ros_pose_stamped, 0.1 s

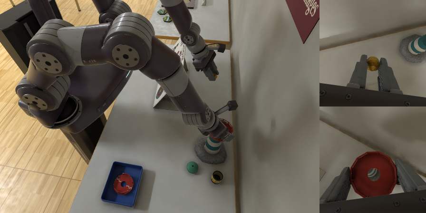R 541 35 280, 38 47 -79, 79 -61 1, 85. L 450 274 302, 51 11 -85, -15 -97 -22, 24. Base. Camera 501 -413 917, -26 56 -78, 92 39 -3
right_pose: {position: {x: 0.5408, y: 0.0347, z: 0.2797}, orientation: {x: -0.850, y: -0.417, z: -0.291, w: 0.136}}
right_gripper: {position: 0.0850}
left_pose: {position: {x: 0.4501, y: 0.2736, z: 0.3023}, orientation: {x: -0.957, y: 0.101, z: -0.260, w: 0.085}}
left_gripper: {position: 0.0242}
base: {forward: 0.0000, left: 0.0000, turn_left: 0.000}

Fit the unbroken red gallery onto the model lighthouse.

right_pose: {position: {x: 0.5396, y: 0.0731, z: 0.2822}, orientation: {x: -0.834, y: -0.448, z: -0.286, w: 0.149}}
right_gripper: {position: 0.0766}
left_pose: {position: {x: 0.4503, y: 0.2735, z: 0.3022}, orientation: {x: -0.956, y: 0.101, z: -0.261, w: 0.086}}
left_gripper: {position: 0.0153}
base: {forward: 0.0001, left: 0.0000, turn_left: 0.000}
